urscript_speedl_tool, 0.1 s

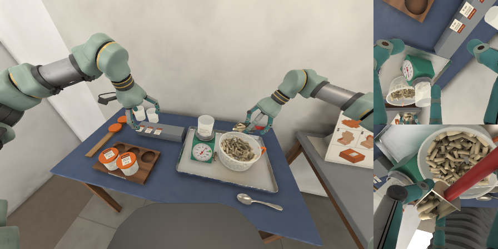R 293 382 449, -43 90 6, 27 20 -94, 89, tips 0 -11 147, 68 41 144, -54 42 145. L -177 298 409, 8 96 27, -74 -13 66, 96, tips 0 56 146, 48 -28 147, -49 -28 146. Base. Head 0 40. Camera 1368, 0 65 76, 100 0 0

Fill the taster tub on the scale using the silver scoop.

speedl(in_tool([-0.145, -0.157, 0.025, -0.07, -0.03, -0.15]), a=5) # right
rq_move(121) # right
set_thumb([0.000, 0.000, 0.000]) # right
set_index([0.000, 0.000, 0.000]) # right
set_middle([0.000, 0.000, 0.000]) # right
speedl(in_tool([0.001, 0.004, 0.002, 0.00, 0.00, 0.00]), a=5) # left
rq_move(82) # left
set_thumb([0.000, 0.000, 0.000]) # left
set_index([0.000, 0.000, 0.000]) # left
set_middle([0.000, 0.000, 0.000]) # left
set_base([0.000, 0.000, 0.00])
set_head([0.00, 0.00])
